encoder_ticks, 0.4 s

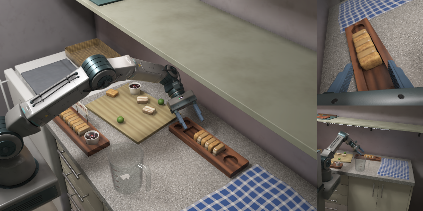R joints 13 60 19 64 -76 82 -41, 707 -220 73, -5 -84 -54, -94 22 -25, 64. Torso joints 538. Base. Camera -56 -1026 979, 48 65 -60, 81 -59 0
2191,2725,2268,2773,1187,2985,1577,64,538,0,0,2048

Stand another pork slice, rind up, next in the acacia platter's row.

2156,2723,2268,2700,1302,3046,1939,64,538,0,0,2048
